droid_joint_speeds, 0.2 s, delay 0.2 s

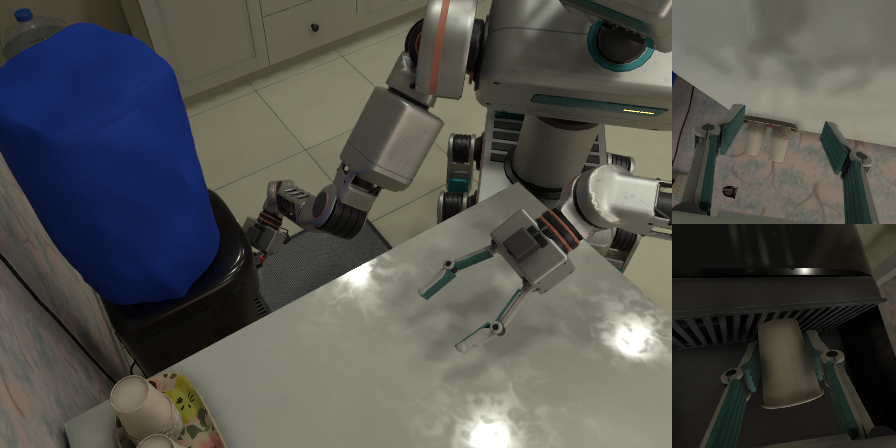R joints 79 20 147 77 149 112 14, 399 -710 352, 80 -29 -53, 36 93 3, 50. L joints 138 9 -95 108 -151 60 -126, 660 -195 851, 54 -66 -53, 77 63 0, 88. Torso joints 62. Camera 1093 -228 1581, -60 -18 -78, -24 97 -4

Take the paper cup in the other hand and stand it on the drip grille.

[-0.01, 0.00, 0.00, -0.01, 0.00, 0.01, -0.01, 0.41, 0.00, 0.00, 0.00, 0.00, 0.00, 0.00, 0.00, 0.39, 0.000]
